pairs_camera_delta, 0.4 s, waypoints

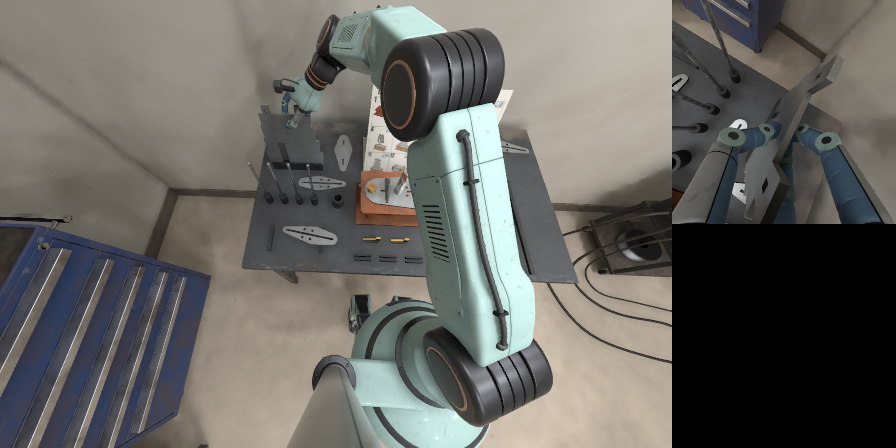R -142 -308 676, -58 34 74, 0 -91 42, 1, tips 0 -11 146, 3 5 145, -6 5 144. Base. Camera 1500, 0 -37 -93

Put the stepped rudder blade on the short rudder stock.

position x=+3 y=-4 z=-14 rotation rx=+0.0 ry=+0.2 rz=-0.1 grip=+41 thumb thumb_x=+0 thumb_y=+32 thumb_z=-24 index index_x=-34 index_y=-22 index_z=-39 middle middle_x=+33 middle_y=-20 middle_z=-34 | base forward=+0 left=+0 turn_left=+0.0
